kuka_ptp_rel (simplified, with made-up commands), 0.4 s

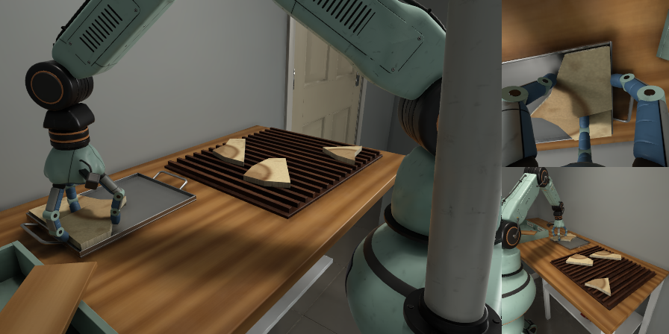R joints -31 41 84 -6 46 -16, 502 301 930, 6 2 -100, 64 77 5, 86, tips 0 -55 146, 44 23 146, -44 23 146. Torso joints 301. Base. Camera -92 547 1261, 58 -73 -38, -79 -62 -1

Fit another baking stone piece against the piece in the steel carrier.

GRIP(90.5)
SET_thumb({thumb_x 0.0, thumb_y -10.7, thumb_z 0.1})
SET_index({index_x 12.4, index_y 8.2, index_z 1.1})
SET_middle({middle_x -12.4, middle_y 8.9, middle_z 1.0})
